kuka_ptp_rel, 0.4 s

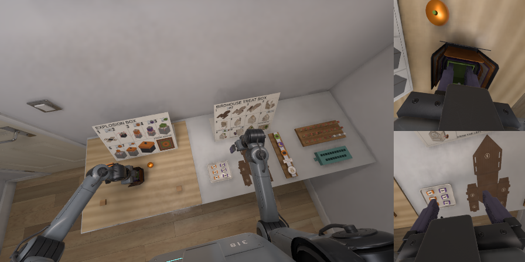R joints -12 -1 7 111 2 -99 -10, 359 -293 202, 0 0 -100, 0 -100 0, 94. L joints 12 45 -43 79 -56 -37 -1, 351 355 67, 0 0 -100, -100 0 0, 26. Torso joints 762. Base. Camera 215 -11 990, 35 -7 -93, -20 -98 0

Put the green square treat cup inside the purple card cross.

L: PTP_REL {A1 0.76, A2 -3.14, A3 -2.27, A4 -7.12, A5 5.43, A6 1.70, A7 -5.48}
L: GRIP(34.0)
